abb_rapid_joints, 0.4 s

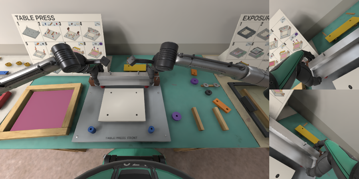R joints 80 44 -80 121 42 -85 76, 482 -76 65, -2 0 -100, 100 1 -2, 72, tips 15 5 124, 23 92 125, 7 92 125, -10 41 65, -22 40 58. L joints 60 61 -60 127 42 -79 62, 481 180 63, -1 -1 -100, -100 -1 1, 60, tips 15 -10 125, 24 -84 125, 6 -85 125, -10 -41 64, -22 -40 58. Torso joints 221. Base. Head 0 46. Camera 144 0 440, 57 0 -82, 0 -100 0
T_ROB_R: MoveAbsJ [79.8,43.9,-80.4,121.4,41.5,-84.7,75.7], vmax, fine, tool0;
T_ROB_R: g_MoveTo 71.9;
T_ROB_R: Set_thumb [15.3,5.0,124.0];
T_ROB_R: Set_index [23.3,91.6,125.4];
T_ROB_R: Set_middle [6.6,92.1,125.1];
T_ROB_R: Set_ring [-10.0,40.5,65.0];
T_ROB_R: Set_little [-21.7,39.7,58.1];
T_ROB_L: MoveAbsJ [60.5,61.1,-59.8,127.1,41.7,-78.9,62.1], vmax, fine, tool0;
T_ROB_L: g_MoveTo 59.6;
T_ROB_L: Set_thumb [15.1,-9.9,124.6];
T_ROB_L: Set_index [23.7,-84.4,125.5];
T_ROB_L: Set_middle [6.4,-84.6,125.3];
T_ROB_L: Set_ring [-10.1,-41.1,64.0];
T_ROB_L: Set_little [-21.9,-39.7,57.7];
Set_torso [221.0];
Set_base [0.0,0.0,0.0];
Set_head [0.1,46.3];

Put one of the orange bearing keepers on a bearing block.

T_ROB_R: MoveAbsJ [81.7,45.4,-77.7,122.1,45.2,-86.4,73.8], vmax, fine, tool0;
T_ROB_R: g_MoveTo 70.2;
T_ROB_R: Set_thumb [15.3,5.5,124.4];
T_ROB_R: Set_index [23.3,90.1,125.5];
T_ROB_R: Set_middle [6.6,90.5,125.1];
T_ROB_R: Set_ring [-10.0,40.5,66.0];
T_ROB_R: Set_little [-21.4,39.1,59.4];
T_ROB_L: MoveAbsJ [62.8,63.7,-56.6,128.0,48.5,-78.4,56.2], vmax, fine, tool0;
T_ROB_L: g_MoveTo 59.1;
T_ROB_L: Set_thumb [15.0,-10.3,124.5];
T_ROB_L: Set_index [23.7,-84.0,125.5];
T_ROB_L: Set_middle [6.5,-84.1,125.3];
T_ROB_L: Set_ring [-10.1,-40.2,66.0];
T_ROB_L: Set_little [-20.9,-39.6,59.0];
